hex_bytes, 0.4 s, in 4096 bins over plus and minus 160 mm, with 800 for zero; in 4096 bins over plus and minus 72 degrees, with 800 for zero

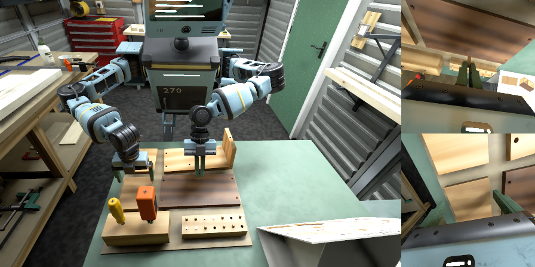R -221 600 460, 0 100 0, 100 0 9, 110. L 21 539 444, 3 88 -47, 100 0 7, 6. Base. Camera 1461, 3 63 78, 100 -4 0

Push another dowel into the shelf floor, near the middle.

800800800800800800000CE66C372A800800800FF6800800800
